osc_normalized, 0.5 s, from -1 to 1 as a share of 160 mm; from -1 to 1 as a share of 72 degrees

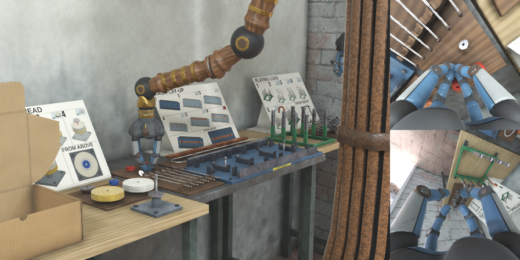R 501 -377 1128, 31 -10 -95, 93 -19 32, 44, tips 0 -32 179, 31 0 178, 0 31 178, -31 0 178. L 541 541 828, 0 0 -100, -32 95 0, 3, tips 0 11 180, 12 0 181, 0 -11 181, -11 0 181. Base. Camera -1325 1398 1353, 85 -48 -19, -49 -87 0

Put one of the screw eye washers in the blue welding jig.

[0.000, 0.000, 0.000, 0.000, 0.000, 0.000, 0.55, 0.000, 0.000, 0.000, 0.000, 0.000, 0.000, 0.000, 0.000, 0.000, 0.000, 0.000, 0.000, 0.001, -0.002, 0.055, 0.000, 0.000, 0.000, 1.00, 0.000, -0.177, -0.134, -0.244, 0.000, -0.211, 0.001, 0.240, -0.212, 0.238, 0.000, -0.218, 0.000, 0.000, 0.000]
